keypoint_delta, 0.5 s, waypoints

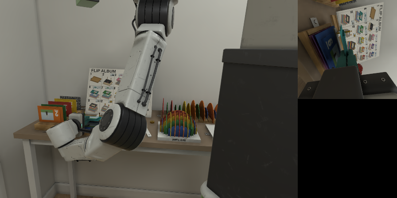R -291 325 823, 6 12 99, 1 -99 12, 7. Base. Camera 372, 1 25 97, 100 -4 0

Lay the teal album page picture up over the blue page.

R500513500500494501500508499
